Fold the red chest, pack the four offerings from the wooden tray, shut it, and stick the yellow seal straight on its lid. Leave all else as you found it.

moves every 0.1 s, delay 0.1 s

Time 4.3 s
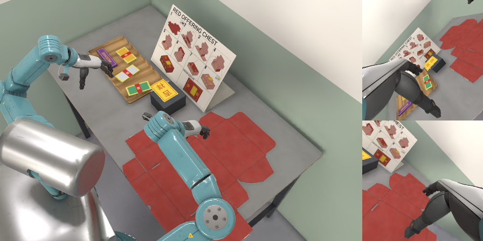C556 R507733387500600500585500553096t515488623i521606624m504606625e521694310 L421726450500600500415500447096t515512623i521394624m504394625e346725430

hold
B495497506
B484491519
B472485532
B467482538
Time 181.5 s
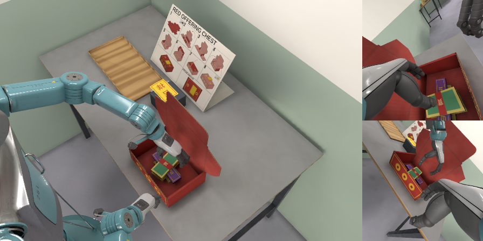C556 R473761335500600499556501583060t515509624i521584626m504584625e466705242 L492764386500600500407500536069t515495625i521412626m504411626e406717431

B503454541
B502463533
B501474523
B501486512
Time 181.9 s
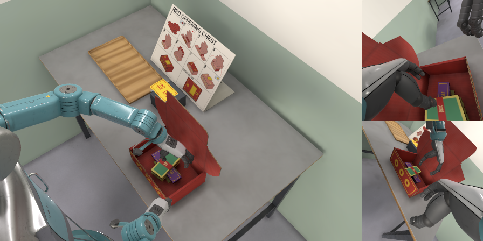C556 R483761332500600500545501589060t515509624i521584626m504584625e488705239 L495764385500600500403500524069t515495625i521412626m504411626e405717418

hold
hold
hold
hold
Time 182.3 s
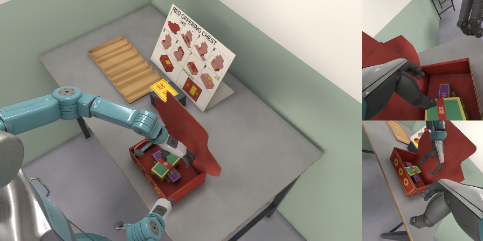C556 R484761332500600499543501590060t515509624i521584626m504584625e492705239 L496764385500600500402500522069t515495625i521412626m504411626e405717416

hold
hold
hold
L498484501500495498500i500499500
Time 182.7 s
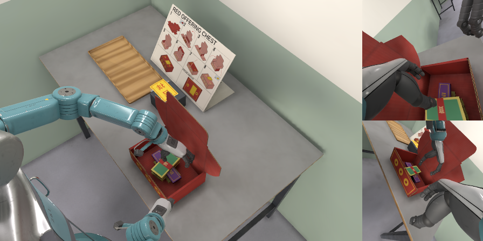C556 R484761331500600499543501590060t515509624i521584626m504584625e492705239 L496764385500600500402500522069t515495625i521412626m504411626e405717416

L495469502501490495500t500495500i500502500m500502500
L494461503501488494500t500498500i500501500
L494461502501488494500t500496500i500503500m500505500
L495461502501488495500t500496500i500503500m500505500
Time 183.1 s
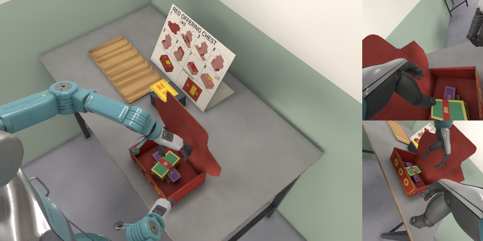C556 R484761331500600500543501590060t515509624i521584626m504584625e492705239 L494751386506600502401506509065t515492625i521413626m504412626e402714419

L495462502501488495500i500506500m500505500
L495462502500488494500t500496500i500504500m500505500
L494462502500488494500t500496500i500504500m500505500e501483504
L495462503501487495500t500496500i500504500m500506500
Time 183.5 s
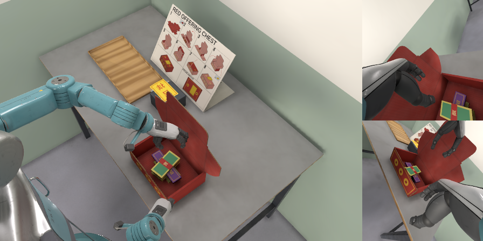C556 R484761331500600499543501590060t515509624i521584626m504584625e492705239 L492735386514599504402515491055t515488625i521418626m504419626e402709422

L496462503501487495500t500496500i500505500m500506500
L497462504501488495500t500496500i500505500m500505500
L499461506501488495500t500496500i500506500m500506500
L501462508500486496500t500496500i500506500
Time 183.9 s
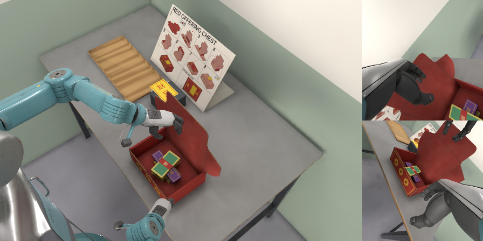C556 R484761331500600499543501590060t515509624i521584626m504584625e492705239 L491719388521597509406522473044t515483625i521423626m504426626e403702422

L505463511500486497500t500496500i500506500m500504500
L514469518500487499500t500495500
L522478525499488501500t500495500e511478489
L528488528498490503500t500496499i500504499m500502499
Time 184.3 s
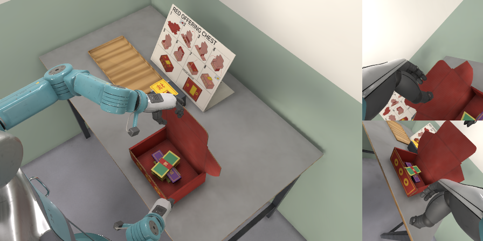C556 R484761331500600499543501590060t515509624i521584626m504584625e492705239 L494705395522597513414525456034t515478625i521430626m504430626e408693419

L529495528498493503500t500498500i500501500m500500499
L519499518499496502500
L507500507m500499500
L501500501
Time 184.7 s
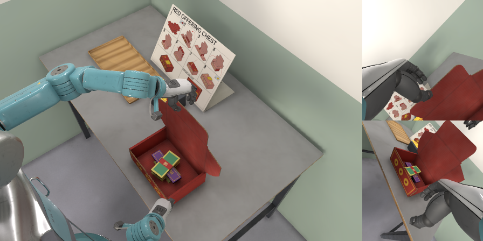C556 R484761331500600499543501590060t515509624i521584626m504584625e492706239 L503703404516598512418520447030t516476625i521431626m504431625e412687414

hold
hold
hold
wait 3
L501512500501500499500t500498499i500502499
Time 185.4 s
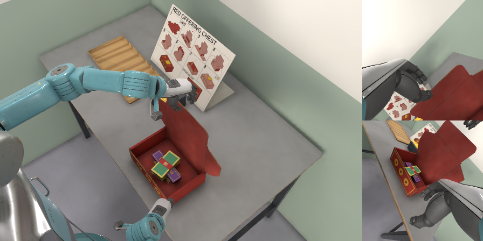C556 R484761331500600499543501590060t515509624i521584626m504584625e492706239 L503703404517598512418521447030t516476625i521431626m504430625e412687413

L502523501502500498500t500493499i500505499m500501500
L503529501502500497500t500497500i500503500m500502500
L503527501502499497500t499497500i500504500m500504500
L502518500t499497500i500504500m500504500
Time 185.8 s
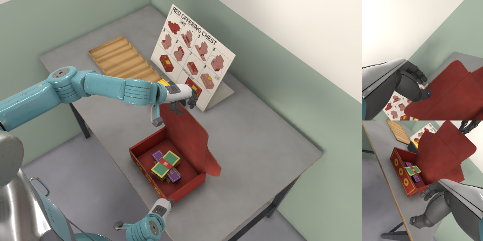C556 R484761331500600499543501590060t515509624i521584626m504584625e492706239 L504710405519597514418524448024t516471624i521435625m504431625e412693415

L501508499501500498500i500505500m500504500
L500502500501500498500t500497500i500504500m500504500
L499501500t500497500i500504500m500504500
L499500500501500499500t500497500i500504500m500504500
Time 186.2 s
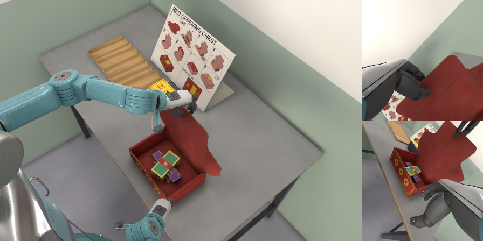C556 R484761331500600499543501590060t515509624i521584626m504584625e492705239 L505715405522596516419527448016t515469624i521439625m504436625e411696415

L499501499502500498500t500497500i500505500m500504500
L498502499505500494500t500497500i500505500m500504500
L496502498508500489500t500496500i500505500m500505500e492507509
L494502496510500486500i500505500m500505500
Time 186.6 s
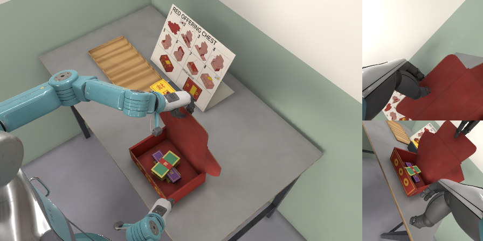C556 R484761331500600499543501590060t515509624i521584626m504584625e492705239 L504715404526594520421533449008t515465624i521445625m504441625e410698416

L493503494511500485500t500496500m500505500
L492504494511500485500t500501500i500501499m500505500
L492505494511500485500t501494498i499507497m500501499
L490508493511500485500t502484495i498514495m500503498
